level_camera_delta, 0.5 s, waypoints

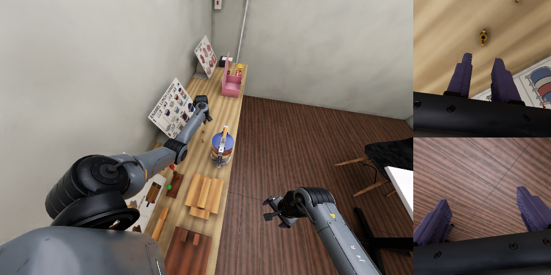R 315 734 91, 0 100 0, -50 0 87, 94. L -34 733 657, -1 100 8, -90 2 -43, 30. Base. Head 60 54. Camera 823, 0 81 59, 100 0 0

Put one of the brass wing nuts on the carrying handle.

R500500500 L508553490491491499500 B500500500 E500500
